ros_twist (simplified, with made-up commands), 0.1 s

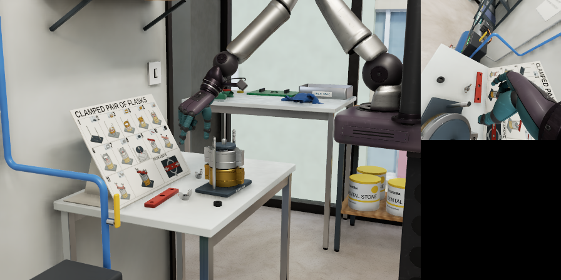R 501 321 172, 14 -4 -99, 21 98 -1, 56, tips 15 -2 124, 15 95 126, 6 43 74, -10 40 66, -21 39 59. Camera -390 1562 482, 55 -81 -20, -83 -56 0

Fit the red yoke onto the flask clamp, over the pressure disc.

twist: {linear: {x: 0.037, y: 0.074, z: -0.044}, angular: {x: -0.04, y: 0.02, z: -0.71}}
gripper: {position: 0.056}
thumb: {thumb_x: 0.000, thumb_y: 0.000, thumb_z: 0.000}
index: {index_x: 0.000, index_y: 0.000, index_z: 0.000}
middle: {middle_x: 0.000, middle_y: 0.000, middle_z: 0.000}
ring: {ring_x: 0.000, ring_y: 0.000, ring_z: 0.000}
little: {little_x: 0.000, little_y: 0.000, little_z: 0.000}
